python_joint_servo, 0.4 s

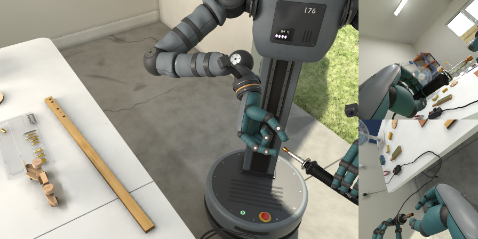R joints 49 44 -57 131 -160 67 3, 488 -24 214, 61 79 -1, 52 -41 -74, 10, tips 15 29 125, 15 65 126, 7 43 74, -9 40 66, -21 39 59. L joints 58 56 -67 104 151 10 -83, 576 96 219, 69 -44 -57, -45 37 -82, 15, tips 15 -30 124, 21 -61 125, 4 -61 126, -13 -59 121, -28 -57 109. Torso joints 636. Camera 1064 -104 771, -73 -17 -67, -22 98 0
right.servo_j([0.847, 0.761, -1.001, 2.293, -2.788, 1.171, 0.058])
right.gripper.move(0.010)
right.move_thumb(0.015, 0.029, 0.125)
right.move_index(0.015, 0.065, 0.126)
right.move_middle(0.007, 0.043, 0.074)
right.move_ring(-0.009, 0.040, 0.066)
right.move_little(-0.021, 0.039, 0.059)
left.servo_j([1.008, 0.972, -1.169, 1.821, 2.637, 0.182, -1.444])
left.gripper.move(0.015)
left.move_thumb(0.015, -0.030, 0.124)
left.move_index(0.021, -0.061, 0.125)
left.move_middle(0.004, -0.061, 0.126)
left.move_ring(-0.013, -0.059, 0.121)
left.move_little(-0.028, -0.057, 0.109)
torso.move(0.636)

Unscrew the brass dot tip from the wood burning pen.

right.servo_j([0.875, 0.811, -0.822, 2.175, -2.147, 1.100, 0.148])
right.move_index(0.015, 0.064, 0.126)
right.move_middle(0.006, 0.044, 0.074)
right.move_little(-0.021, 0.039, 0.060)
left.servo_j([1.009, 0.973, -1.170, 1.821, 2.638, 0.182, -1.444])
left.gripper.move(0.001)
left.move_thumb(0.017, -0.050, 0.117)
left.move_index(0.021, -0.050, 0.122)
left.move_middle(0.004, -0.055, 0.123)
left.move_ring(-0.012, -0.057, 0.121)
